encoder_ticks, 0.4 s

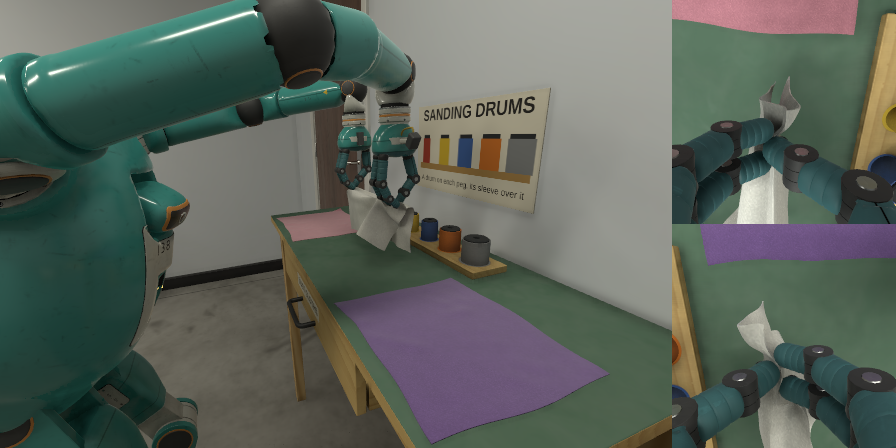R joints 117 43 -89 64 -71 89 44, 590 -116 1022, 0 -1 -100, -100 -1 0, 0, tips 0 -11 143, 12 2 146, -12 4 145. L joints 112 40 -79 60 -79 94 45, 602 105 1024, 1 0 -100, 100 1 1, 0, tips 0 -4 142, 12 -15 146, -12 -15 145. Torso joints 453. Base. Camera 276 -668 1160, 31 91 -28, 94 -33 -5
3376,2538,1034,2779,1237,3059,2551,0,0,-11,143,12,2,146,-12,4,145,3325,2501,1150,2727,1148,3112,2556,0,0,-4,142,12,-15,146,-12,-15,145,453,0,0,2048

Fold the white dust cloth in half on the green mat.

3382,2609,1039,2946,1239,3039,2646,0,0,3,137,12,-10,140,-12,-7,140,3326,2576,1143,2902,1173,3092,2656,0,0,-15,135,12,-2,141,-12,-7,142,453,0,0,2048
